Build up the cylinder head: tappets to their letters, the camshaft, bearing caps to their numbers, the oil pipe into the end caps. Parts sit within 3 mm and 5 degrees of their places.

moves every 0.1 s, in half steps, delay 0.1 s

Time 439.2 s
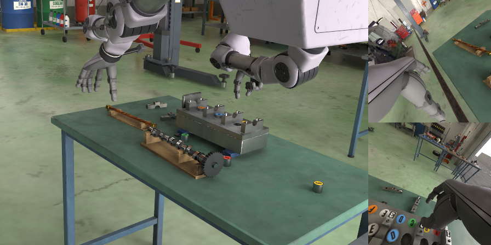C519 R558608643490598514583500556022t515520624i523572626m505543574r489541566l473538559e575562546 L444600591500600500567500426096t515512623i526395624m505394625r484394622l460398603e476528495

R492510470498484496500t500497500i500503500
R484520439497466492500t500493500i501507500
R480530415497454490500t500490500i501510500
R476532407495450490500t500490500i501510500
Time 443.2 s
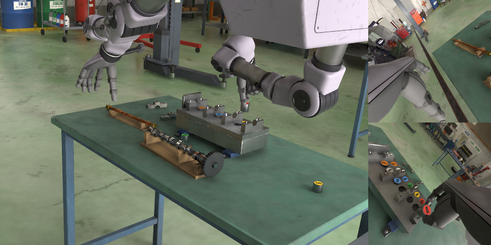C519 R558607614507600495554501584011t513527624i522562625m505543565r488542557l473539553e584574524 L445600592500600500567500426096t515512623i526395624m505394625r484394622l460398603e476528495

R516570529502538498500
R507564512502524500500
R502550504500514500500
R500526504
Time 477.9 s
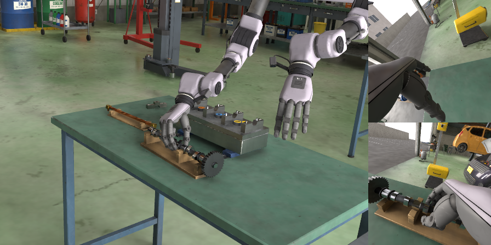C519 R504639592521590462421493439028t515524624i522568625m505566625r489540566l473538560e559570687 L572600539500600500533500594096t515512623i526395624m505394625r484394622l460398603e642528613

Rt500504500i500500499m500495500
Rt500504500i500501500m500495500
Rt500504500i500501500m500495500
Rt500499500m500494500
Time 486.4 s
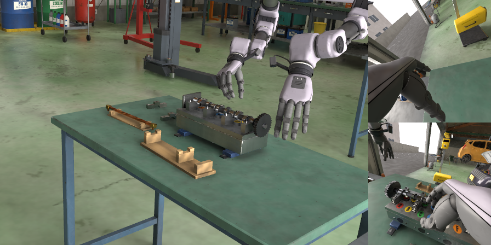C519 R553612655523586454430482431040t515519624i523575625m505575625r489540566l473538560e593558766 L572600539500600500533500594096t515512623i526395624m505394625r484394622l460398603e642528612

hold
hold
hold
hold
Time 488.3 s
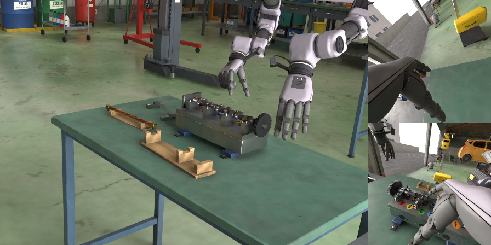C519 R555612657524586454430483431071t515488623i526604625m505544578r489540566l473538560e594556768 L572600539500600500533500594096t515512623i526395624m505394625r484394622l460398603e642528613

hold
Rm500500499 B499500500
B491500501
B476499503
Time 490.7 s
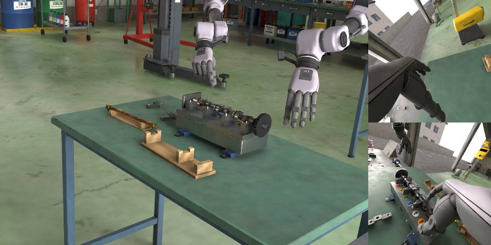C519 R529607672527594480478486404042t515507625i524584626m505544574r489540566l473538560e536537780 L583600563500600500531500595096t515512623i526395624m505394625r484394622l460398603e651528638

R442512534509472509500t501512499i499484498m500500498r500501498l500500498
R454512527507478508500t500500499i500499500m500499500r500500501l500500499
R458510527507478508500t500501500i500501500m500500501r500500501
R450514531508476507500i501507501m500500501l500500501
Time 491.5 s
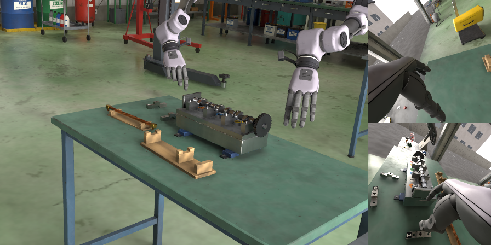C519 R502617689517599501524497403034t515512624i523580626m505543574r489540566l473538559e518520767 L583600563500600500531500595096t515512623i526395624m505394625r484394622l460398603e651528638

R466588508506480506500
R474576502504486506500
R482560501504490506500
R492542503
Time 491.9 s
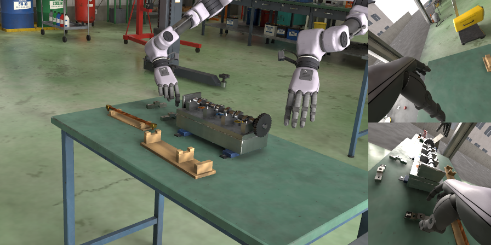C519 R495635691513599507537501407034t515513624i523580626m505543574r489540566l473538559e529545757 L583600563500600500531500595096t515512623i526395624m505394625r484394622l460398603e651528638

R496520500502498502500
R498506500
hold
hold
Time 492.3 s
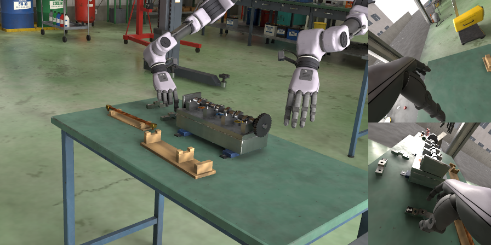C519 R494639691512599508539503408034t515513624i523580626m505543574r489540566l473538559e531549751 L583600563500600500531500595096t515512623i526395624m505394625r484394622l460398603e651528638

R500518500t500504500i500497500
R498532500t500507500i500494500
R500532500t500510500i499491500
R500524500t500511500i499490500
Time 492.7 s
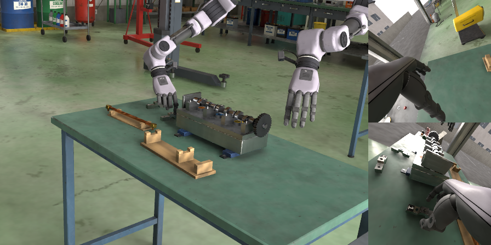C519 R494643691512599508538503408027t515517625i523576626m505543574r489540566l473538559e532551748 L583600563500600500531500595096t515512623i526395624m505394625r484394622l460398603e651528638

R500514500t500510500i499490500
Rt500510500i499489500
Rt500510500i500493500
Rt500504500i500493500
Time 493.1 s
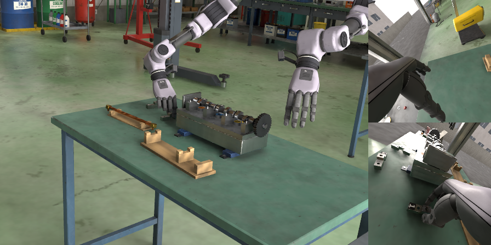C519 R494646691512599508538503408008t515530625i522563626m505543574r489540566l473538559e533553745 L583600563500600500531500595096t515512623i526395624m505394625r484394622l460398603e651528638

Rt500500499i500497499
Rt500505498i499491497m500500499r500500499l500500499
R500494500t501512496i499488495m500500497r500500497l500500497
R502464496t502516495i499486495
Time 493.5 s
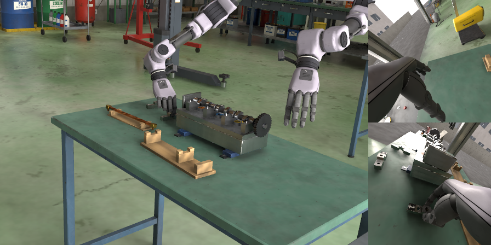C519 R494645691511599508538503408005t514531624i522559626m505543574r489540566l473538559e533553745 L583600563500600500531500595096t515512623i526395624m505394625r484394622l460398603e651528638

R507428490i499487495m500500497r500500497l500500498
R519404479500498500500m500500497r500500497l500500498
R530388468500494500500i499486495m500500497r500500497l500500498
R539390459498494498500m500500497r500500497l500500498
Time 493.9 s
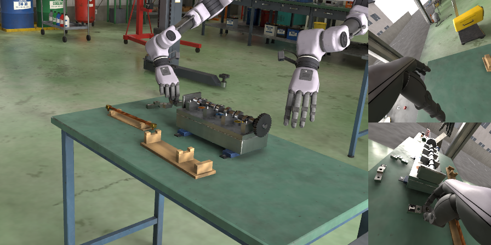C519 R497629688511599509539504408004t513533624i522559625m505544570r489540561l473538556e529546756 L583600563500600500531500595096t515512623i526395624m505394625r484394622l460398603e651528638

R549394449498494498500
R562420436500496498500t504514496m500500497r500501497l500501498
R573442421500496498500
R582456411m500500497l500501498
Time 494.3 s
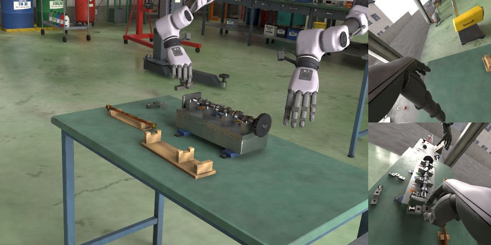C519 R508609675510599509543504410004t514533624i522559626m505544566r488541558l473538553e522533762 L583600563500600500531500595096t515512623i526395624m505394625r484394622l460398603e651528638

R582462411500498500500r500501499
R582464411500496500500
R580466411m500501499r500501499l500501499
R582468407498498500500
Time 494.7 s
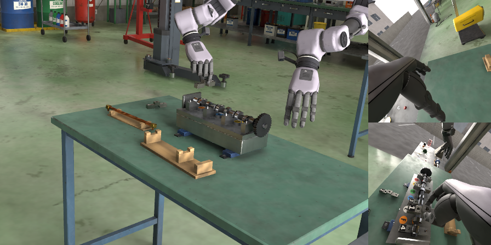C519 R526600656510599509545503411004t514533624i522559626m505544564r488542557l473539552e532550751 L583600563500600500531500595096t515512623i526395624m505394625r484394622l460398603e651528638

R584474408500496500500
R582494411
R582514409500498500500
R581538413
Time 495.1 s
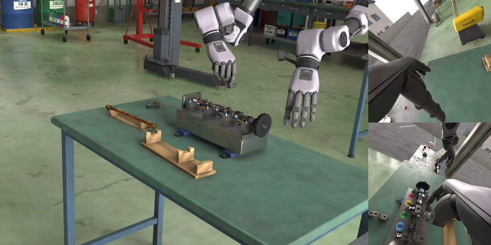C519 R543597636511599509547503412004t514533624i522559626m505545563r488542556l472540551e552567726 L583600563500600500531500595096t515512623i526395624m505394625r484394622l460398603e651528638

R577552419500498500500
R566552432
R554548442498498502500
R536542462
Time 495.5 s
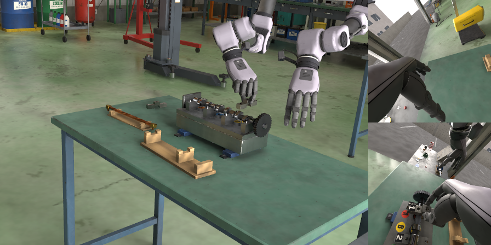C519 R559607619511599510548503412004t514533624i522559626m505545563r488542556l472540551e574571706 L583600563500600500531500595096t515512623i526395624m505394625r484394622l460398603e651528638

R521536477
R505518492
R502506498
Rt505514496r500501500
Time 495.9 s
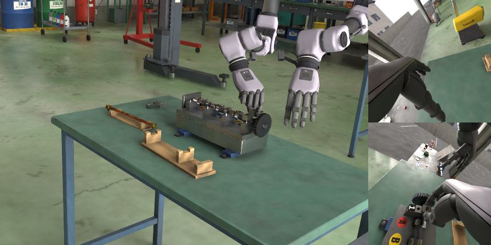C519 R563613614510599509548503413004t514533624i522559626m505545563r488542556l472540551e580570701 L583600563500600500531500595096t515512623i526395624m505394625r484394622l460398603e651528638

hold
hold
R498500502500504498500
R500502504500508496500
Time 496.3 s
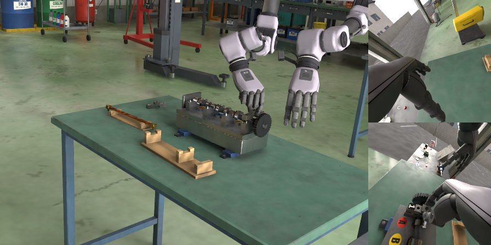C519 R563614614510599509548503412004t516532624i522559626m505545563r488543556l472540551e580570701 L583600563500600500531500595096t515512623i526395624m505394625r484394622l460398603e651528638

R500506504498506496500
R500510500
R500510498500502500500
R500510500
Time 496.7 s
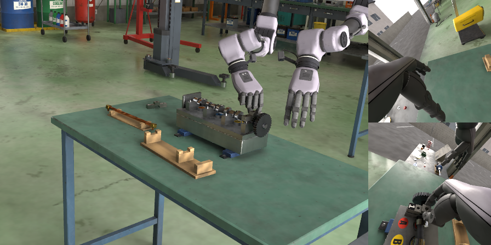C519 R563615615512599508545501411004t516532624i522559626m505545563r488543556l472540551e580571703 L583600563500600500531500595096t515512623i526395624m505394625r484394622l460398603e651528638

R500512500t502514496
R500500500
hold
hold
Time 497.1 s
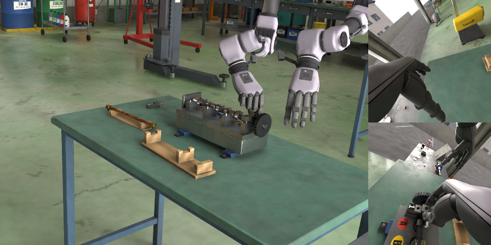C519 R563615614512599508544501410005t516532624i522559626m505545563r488543556l472540551e580571703 L583600563500600500531500595096t515512623i526395624m505394625r484394622l460398603e651528638

hold
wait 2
R498498500
R498496500500498498500
R496496500503496492500
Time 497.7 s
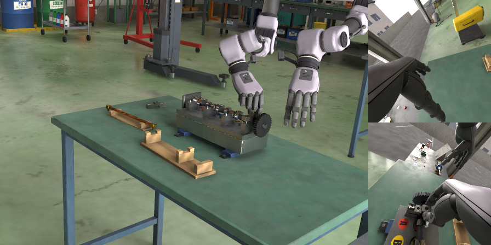C519 R563615614512599508544501410004t515532624i522559626m505545563r488543556l472540551e580571703 L583600563500600500531500595096t515512623i526395624m505394625r484394622l460398603e651528638

R494496500505496488500
R494496498503498492500
R498500500
hold
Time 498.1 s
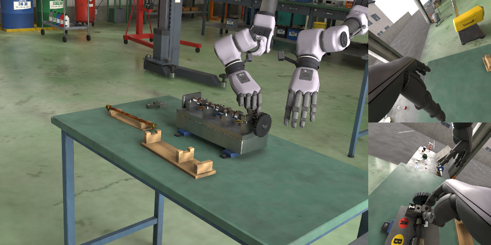C519 R562615615518598510546501411004t515532624i522559626m505545563r488543556l472540551e576570701 L583600563500600500531500595096t515512623i526395624m505394625r484394622l460398603e651528638

hold
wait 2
R502502500
R502506500
R500510500
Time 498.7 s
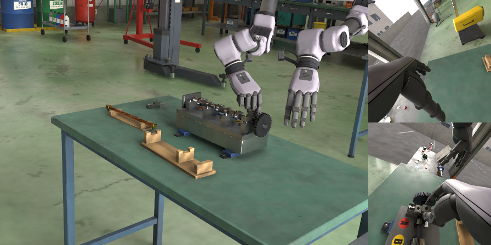C519 R563615615519598511546501411004t515532624i522559626m505545563r488543556l472540551e576570701 L583600563500600500531500595096t515512623i526395624m505394625r484394622l460398603e651528638

R500500500
hold
hold
hold
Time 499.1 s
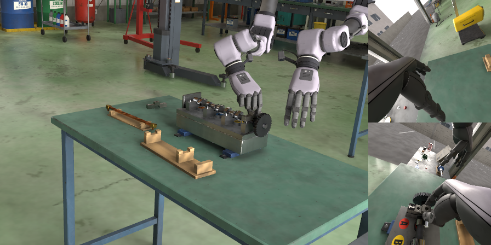C519 R563615614519598511546501411004t515532624i522559626m505545563r488543556l472540551e576570701 L583600563500600500531500595096t515512623i526395624m505394625r484394622l460398603e651528638

hold
hold
R500496500
hold
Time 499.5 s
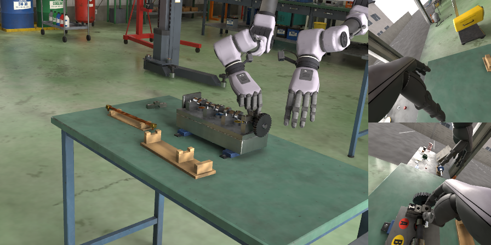C519 R563615614519598511546501411004t515532624i522559626m505545563r488543556l472540551e576570701 L583600563500600500531500595096t515512623i526395624m505394625r484394622l460398603e651528638

R500496502
hold
R500498502502500500500
hold
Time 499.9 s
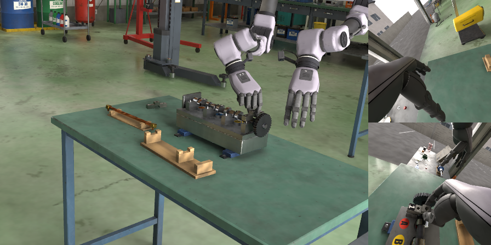C519 R563614615519598511546501411004t515532624i522559626m505545563r488543556l472540551e576570701 L583600563500600500531500595096t515512623i526395624m505394625r484394622l460398603e651528638

hold
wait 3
R500504500
R500508500
R500510500
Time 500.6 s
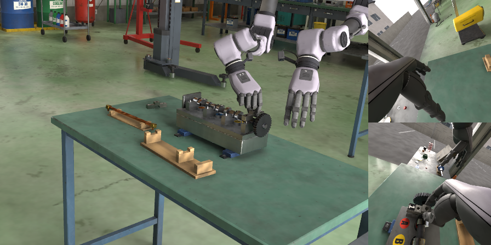C519 R563615615519598511546502411004t515532624i522559626m505545563r488543556l472540551e576570701 L583600563500600500531500595096t515512623i526395624m505394625r484394622l460398603e651528638

R500500500t502513496
hold
hold
hold
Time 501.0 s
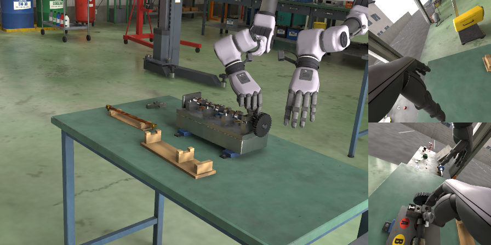C519 R563615615519598511546501411004t515532624i521559626m505545563r488543556l472540551e576570701 L583600563500600500531500595096t515512623i526395624m505394625r484394622l460398603e651528638

hold
hold
R502498500
R502496500
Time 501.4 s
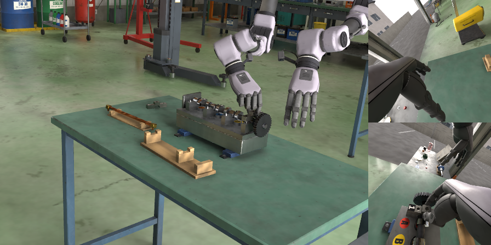C519 R563615615519598511546502411004t514532624i521559626m505545563r488543556l472540551e576570701 L583600563500600500531500595096t515512623i526395624m505394625r484394622l460398603e651528638

R502496500498504502500
R502496498496506502500
hold
R500500500498502500500
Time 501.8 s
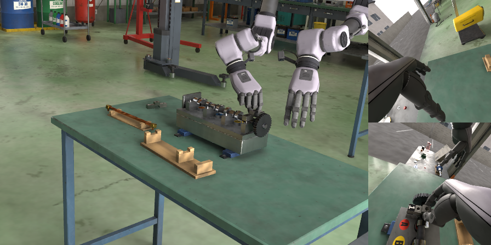C519 R563614615518598510544501410004t514532624i521559626m505545563r488543556l472540551e577570702 L583600563500600500531500595096t515512623i526395624m505394625r484394622l460398603e651528638

hold
hold
hold
hold
R500502498
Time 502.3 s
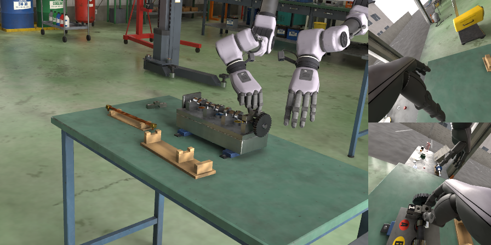C519 R563614615518598509544500410004t514532624i521559626m505545563r488543556l472540551e578570703 L583600563500600500531500595096t515512623i526395624m505394625r484394622l460398603e651528638

R500506498
R500510500
R500510500
R500512500
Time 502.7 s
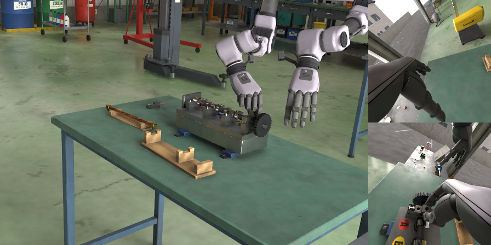C519 R563616614518598509544500410004t514532624i521559626m505545563r488543556l472540551e578570703 L583600563500600500531500595096t515512623i526395624m505394625r484394622l460398603e651528638

R500510500
hold
R500500502
hold
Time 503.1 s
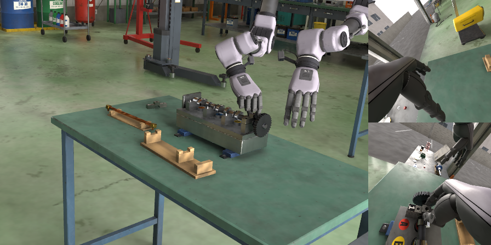C519 R563617614518598509544500410005t514532624i521559626m505545563r488543556l472540551e578570703 L583600563500600500531500595096t515512623i526395624m505394625r484394622l460398603e651528638

R500500500t504514496
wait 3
Rt502508498i500492497
R500498500t500501500i500499500
Rt500499500i500501500
R500498500
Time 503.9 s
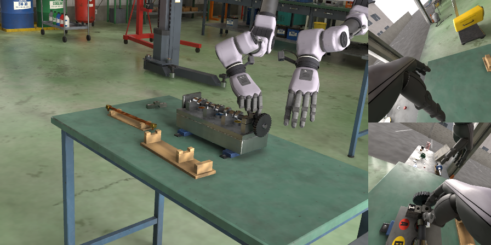C519 R563617614518598509544500410006t515531624i522560626m505545563r488543556l472540551e578570703 L583600563500600500531500595096t515512623i526395624m505394625r484394622l460398603e651528638

Rt500499500i500500499
Ri500501500
Rt500496500i500504500
Rt501496500i501506500m500499505r500498504l500499504
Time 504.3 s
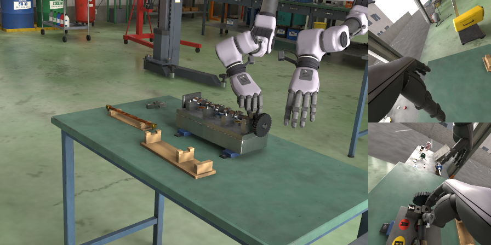C519 R563616614518598509544500410008t514530625i522561626m505545563r488543556l472540551e578570703 L583600563500600500531500595096t515512623i526395624m505394625r484394622l460398603e651528638

Ri501504500m500500506r500499505
R500496504t500501500i500501500m500500506r500499505l500499505
R503474518t500498500i500504500m500500506r500499505l500499504
R507458542t500494500i501507500r500499504l500499504
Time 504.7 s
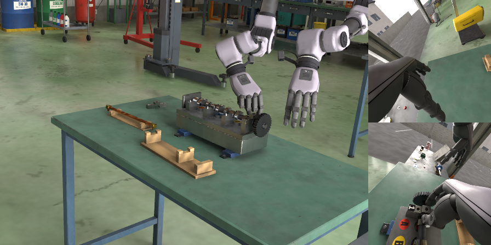C519 R563616615518598509544500410013t515526625i522565626m505544569r488542561l473539555e578571703 L583600563500600500531500595096t515512623i526395624m505394625r484394622l460398603e651528638

R511474577502500502500t500491500i501509500m500500503r500499504
R515504605502500502500t500489500i501510500
R517538611500500502500t500491500i501508500
R515562603500500504500
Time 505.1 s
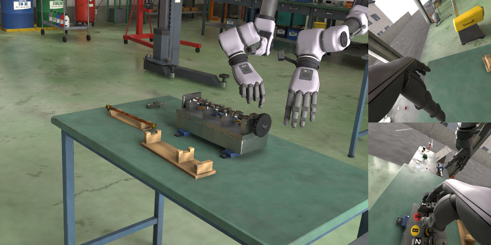C519 R565611630516598509543501410026t515518625i523575626m505544574r489540566l473538559e579575718 L583600563500600500531500595096t515512623i526395624m505394625r484394622l460398603e651528638

R514572599502500506500
R514574593500500506500i500501500
R511570579500500504500
R510564563500500504500
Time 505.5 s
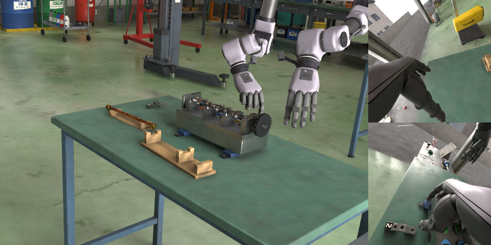C519 R569626651512599509543503410034t515512625i523580626m505544574r489540566l473538559e584577741 L583600563500600500531500595096t515512623i526395624m505394625r484394622l460398603e651528638

R507552542
R504540526
R501522512
R500508502
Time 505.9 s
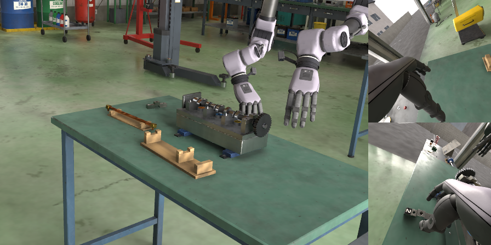C519 R571637662511599509543503410035t515512625i523580626m505544574r489540566l473538559e586576750 L583600563500600500531500595096t515512623i526395624m505394625r484394622l460398603e651528638

hold
hold
R500516500t500502500i500498500
R500532500t500505500i499495500
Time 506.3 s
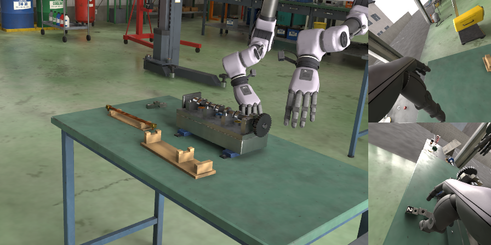C519 R571638662511599509543504410035t515512625i523580626m505544574r489540566l473538559e586576750 L583600563500600500531500595096t515512623i526395624m505394625r484394622l460398603e651528638

R500532498t500508500i499492500
R500524498t500510500i499490500
R500514500t500511500i499489500
Rt500511500i499489500
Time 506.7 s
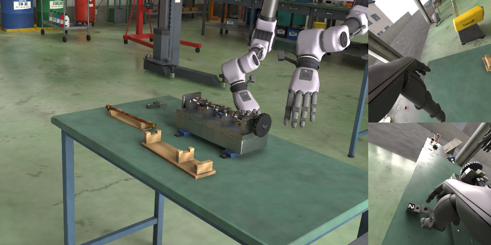C519 R571645662511599509543504410023t515520625i523572626m505544574r489540566l473538559e587577748 L583600563500600500531500595096t515512623i526395624m505394625r484394622l460398603e651528638

Rt500511500i499489500
Rt500510500i499495500
Rt500504500i499495500
Rt501504498i500494498r500500499
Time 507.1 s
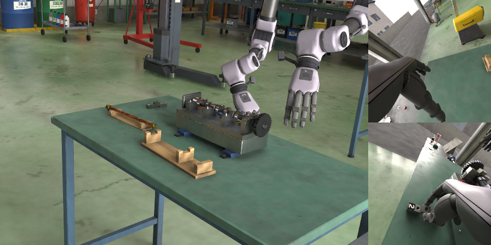C519 R571645662511599509543504410006t515531625i522561626m505544574r489540566l473538559e587577748 L583600563500600500531500595096t515512623i526395624m505394625r484394622l460398603e651528638

R500496500t502508496i499488495m500500497r500500497l500500498
R496466496500498500500t502513495i499486494
R491430489t502514496m500500497r500500497l500500497
R482402477500498500500t502515496m500500497r500500497
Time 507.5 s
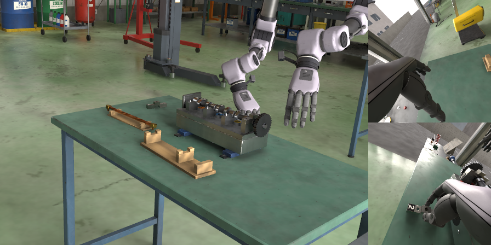C519 R570642662511599509544503410005t514531624i521558625m505544571r489540564l473538558e586577749 L583600563500600500531500595096t515512623i526395624m505394625r484394622l460398603e651528638

R476388465500496500500t503514496m500500497r500500497l500500498
R469390454t504514496m500500497r500500497l500500498
R462396442500496500500
R449424427502494500500i499487495m500500497r500501497l500501498
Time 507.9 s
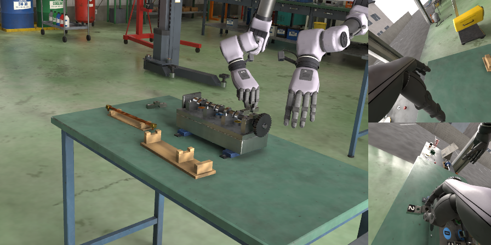C519 R565620655510599509545503411004t513532624i521559625m505544568r489540560l473538555e579576745 L583600563500600500531500595096t515512623i526395624m505394625r484394622l460398603e651528638

R441458418502494498500
R443486418m500500497r500501498l500501498
R449508427
R467522452m500501498r500501499l500501498
